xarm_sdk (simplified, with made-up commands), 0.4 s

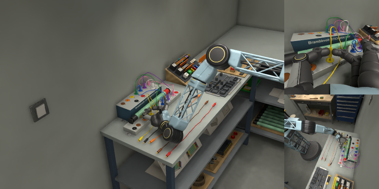R 919 45 71, 80 -60 0, -60 -80 0, 3, tips 0 -17 160, 30 97 176, 0 10 160, -30 103 174. Base. Camera 141 1331 1099, 46 -71 -52, -86 -51 -7
arm.set_servo_cartesian([918.7, 45.3, 71.2, -164.9, -89.7, -52.2])
arm.set_gripper_position(19)
arm.move_thumb(0.0, -16.6, 159.7)
arm.move_index(30.3, 96.7, 176.0)
arm.move_middle(0.0, 10.1, 160.2)
arm.move_ring(-30.3, 102.5, 173.7)
base.move(0.0, 0.0, 0.0)

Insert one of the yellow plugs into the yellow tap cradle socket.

arm.set_servo_cartesian([919.0, 45.6, 65.4, -168.5, -89.7, -48.6])
arm.set_gripper_position(0)
arm.move_thumb(0.0, 2.7, 145.6)
arm.move_index(30.3, 96.5, 176.1)
arm.move_middle(0.0, -18.1, 139.5)
arm.move_ring(-30.3, 107.4, 170.4)
base.move(-0.1, 0.0, 0.0)
